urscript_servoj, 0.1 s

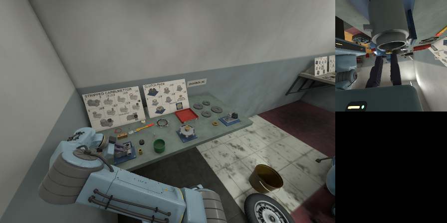R joints -67 56 -47 84 -27 92 94, 499 249 902, -6 -70 -71, 100 -9 0, 19. Torso joints 465. Camera 21 152 1468, 74 -31 -60, -38 -92 0
servoj([-1.1613, 0.9815, -0.8155, 1.4727, -0.4759, 1.6123, 1.6433])
rq_move(189)
set_torso([0.465])

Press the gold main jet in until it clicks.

servoj([-1.1782, 0.9695, -0.8184, 1.5066, -0.4688, 1.5916, 1.6579])
